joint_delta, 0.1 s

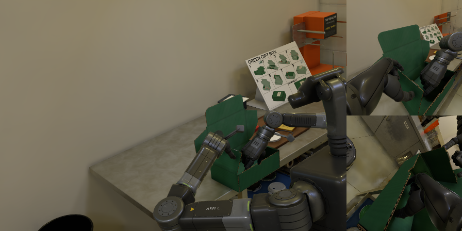R joints 82 46 -70 98 98 -63 -56, 531 -128 15, 27 3 -96, -10 99 0, 56, tips 11 -2 124, 12 95 125, 6 44 72, -10 41 64, -22 40 59. L joints 88 37 -68 112 56 -50 63, 539 -17 154, 12 -56 -82, -87 34 -35, 47, tips 17 -5 124, 15 -90 125, 6 -44 74, -10 -40 66, -21 -39 60. Torso joints 181. Base. Camera -532 926 914, 77 -51 -38, -60 -79 -14

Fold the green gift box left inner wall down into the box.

R492499496494502501491501t504500500i503500501m500500500r500500499l500500500 L488466496470504480537501t502500501i500499501m500501500r500501500l501500500 B500500500
